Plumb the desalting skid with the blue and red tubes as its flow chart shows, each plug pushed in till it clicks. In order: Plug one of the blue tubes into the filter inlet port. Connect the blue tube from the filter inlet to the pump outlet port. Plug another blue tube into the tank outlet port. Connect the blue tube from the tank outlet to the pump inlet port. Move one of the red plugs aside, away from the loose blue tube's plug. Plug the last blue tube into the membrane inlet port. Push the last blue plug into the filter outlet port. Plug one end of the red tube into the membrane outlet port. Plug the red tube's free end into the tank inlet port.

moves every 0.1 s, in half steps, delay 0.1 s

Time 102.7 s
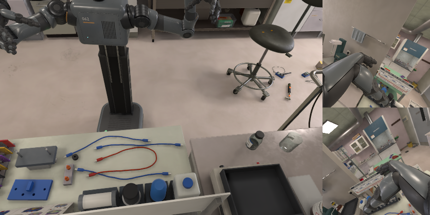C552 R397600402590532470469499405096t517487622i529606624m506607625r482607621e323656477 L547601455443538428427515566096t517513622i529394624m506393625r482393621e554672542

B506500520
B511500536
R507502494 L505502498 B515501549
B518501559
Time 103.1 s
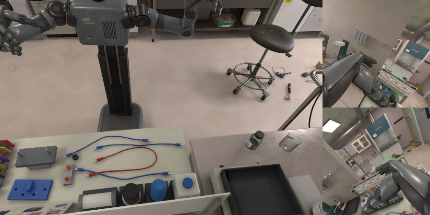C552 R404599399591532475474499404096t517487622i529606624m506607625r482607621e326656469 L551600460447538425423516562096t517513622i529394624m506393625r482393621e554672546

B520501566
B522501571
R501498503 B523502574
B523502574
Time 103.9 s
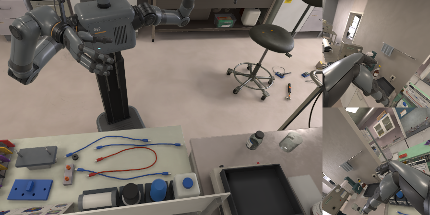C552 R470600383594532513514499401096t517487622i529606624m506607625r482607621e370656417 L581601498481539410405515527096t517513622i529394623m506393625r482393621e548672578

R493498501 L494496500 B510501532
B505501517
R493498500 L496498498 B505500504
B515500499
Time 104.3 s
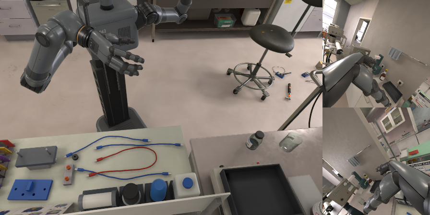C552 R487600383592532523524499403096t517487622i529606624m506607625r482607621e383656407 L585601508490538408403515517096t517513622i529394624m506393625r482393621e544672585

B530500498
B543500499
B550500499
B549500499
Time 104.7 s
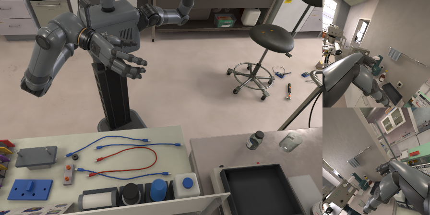C552 R490598376592532522524498403096t517487622i529606624m506607625r482607621e389656397 L589600501491538408403516517096t517513622i529394624m506393625r482393621e550672575

B541500499
B526500499
B510500498
B505500489
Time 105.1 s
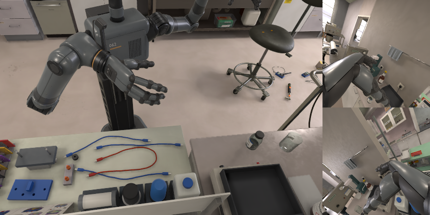C552 R503601355592533523524500403096t517487622i529606623m506607625r482607621e398656382 L602602480490539409403515517096t517513622i529394623m506393625r482393621e560672560

B509500475
R497500500 L500500497 B517500457
R505510478 B523499443
R505512472 L507506471 B528499433
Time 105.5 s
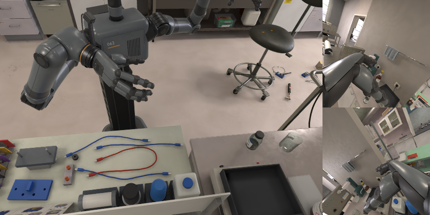C552 R492598355593532516518498402096t517487622i529606623m506607625r482607621e392656382 L600600473484538409404516523096t517513622i529394623m506393625r482393621e565672549

B529498429
L492496503 B529498429
B527498434
B523499445
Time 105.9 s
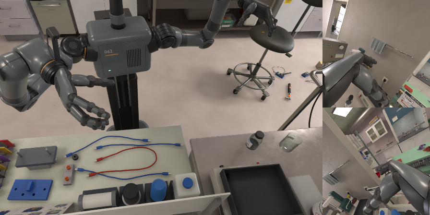C552 R468600334595532497497499400096t517487622i529606623m506607625r482607621e375656386 L597601427466539414411515543096t517513622i529394623m506393625r482393621e578672513

B518499457
B512499472
R505498503 L504500505
R504496509 L502498513
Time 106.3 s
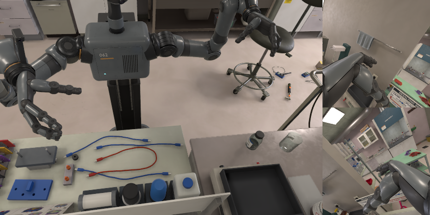C552 R449600327593532485484499401096t517487622i529606623m506607625r482607621e364656390 L590601403455539419417515554096t517513622i529394623m506393625r482393621e583672489

hold
hold
hold
hold
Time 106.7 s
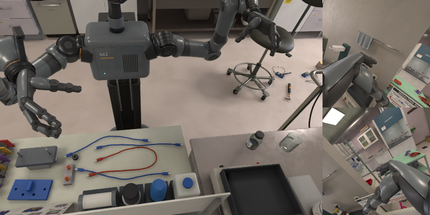C552 R449599328593532484484499401096t517487622i529606623m506607625r482607621e364656390 L590601404455538420417516554096t517513622i529394623m506393625r482393621e583672489

hold
hold
hold
hold
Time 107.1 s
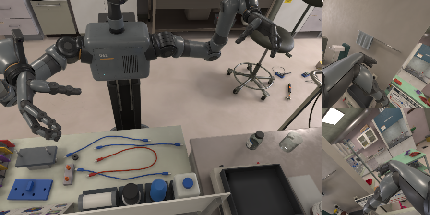C552 R449600326593532484484499401096t517487622i529606623m506607625r482607621e364656390 L590601402455539420417515554096t517513622i529394623m506393625r482393621e583672489

E498502
E482519
E455547
E430574
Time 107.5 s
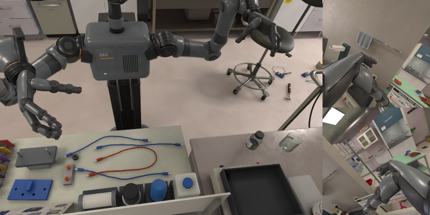C552 R449600327593532484484499401096t517487622i529606623m506607625r482607621e364656390 L590601403455538420417515554096t517513622i529394623m506393625r482393621e583672489

E420585
E432572
hold
hold
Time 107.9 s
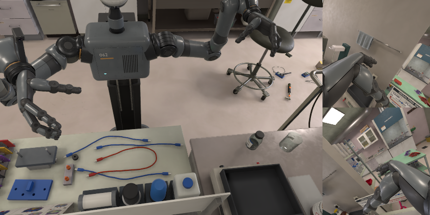C552 R449600327593532484484499401096t517487622i529606623m506607625r482607621e364656390 L590601403454538420417515554096t517513622i529394623m506393625r482393621e583672489

hold
hold
hold
hold
hold
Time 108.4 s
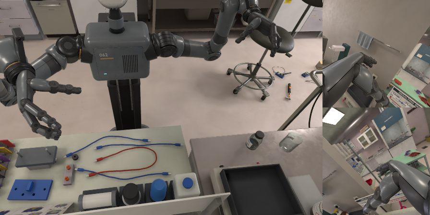C552 R449600327593532484484499401096t517487622i529606623m506607625r482607621e364656390 L590601402454538420417515554096t517513622i529394623m506393625r482393621e583672489

Rt510510502m500489501r501493501
Rt508516502i499492502m500483501r502484503
Rt505523502i498484504m500484501r502484503
Rt502524500i498484503m500484499r502484501
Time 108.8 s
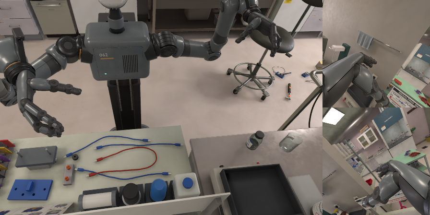C552 R449600327593532484484499401081t525500624i529601625m506594626r483596623e364656390 L590601403454538420417515554096t517513622i529394623m506393625r482393621e583672489

Ri499487502m500484498r501484500
Ri499492500m500484497r501484499
Ri499493500m500485496r501484498
Rt500501500i500495500m500485495r501484497
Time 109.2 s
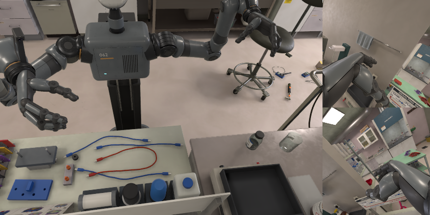C552 R449600327593532484484499401043t526520624i527584627m506574623r485575623e364656390 L590601403455538420417515554096t517513622i529394623m506393625r482393621e583672489

Ri499494499m500486494r501485496
Rm500487493r501485495
Ri500496499m500487492r501486494
Ri500496499m500488492r501486493
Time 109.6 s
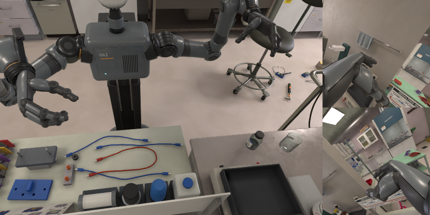C552 R449600327593532484484499401029t526521624i526577626m506556615r487555618e364656390 L590601403455538420417515554096t517513622i529394623m506393625r482393621e583672489

Ri500496499m500489491r501487492
R502502500i500496499m500490491r501488491
R510506501498498502500i500498499m500491490r501489490
R522514503497494506500m500491490r501490490e500496500
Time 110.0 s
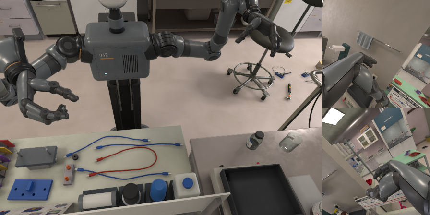C552 R450600327593532484484499401020t526521624i526572625m506541603r488538607e364656390 L590601403455538420417515554096t517513622i529394623m506393625r482393621e583672489

R533522507495490507500m500492489r501490489e494492503
R541528510493488509500m500493489r501491489e491490505
R549538509492486511500m500494489r500493489e494490503
R557548512492484513500m500497491r500496491e494488503
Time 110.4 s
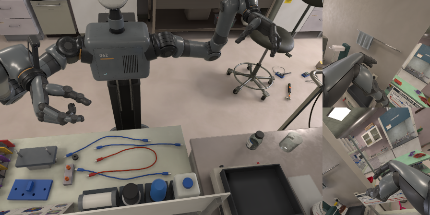C552 R457605329592538490492493401014t526520624i526572625m506531589r489526593e363655390 L590601403454538420417515554096t517513622i529394623m506393625r482393621e583672489

R559562514494482515500m500499493r500498493e491488505
R558570516494480513500m500501495r500500495e495486503
R556580518494480513500m500501495r500501495e491484507
R552592517494480511500m500502495r500501496e489486509
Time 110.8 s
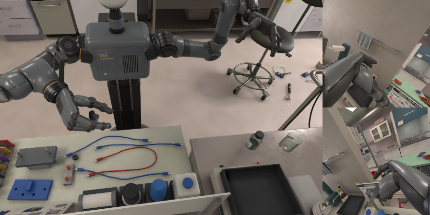C552 R470620332588547500507488401014t526520624i526572625m506530580r489523584e362652391 L590601403455538420417515554096t517513622i529394623m506393625r482393621e583672489

R544602518497480510500m500502496r500501495e484486512
R536610519499482510500m500502496r500501495e486484510
R524614517501486508500m500502496r500501495e486482510
R512618516503488506500m500502496r500502496e484486514
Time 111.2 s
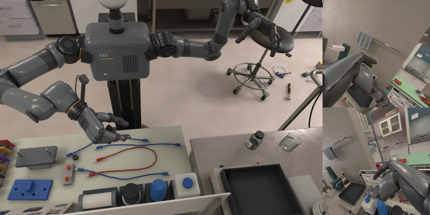C552 R480643336583554511521487403015t526520624i526572625m506532574r489525577e360648393 L590601403455538420417515554096t517513622i529394623m506393625r482393621e583672489

R498620516503492505500m500503496r500502496e484484516 Le498498502
R484622514506498503500m500503497r500502496e481484518 Le500502500
R470620510508504503500m500503497r500502496e481486520 Le502500498
R459618507508508503500m500503497r500502496e483486520
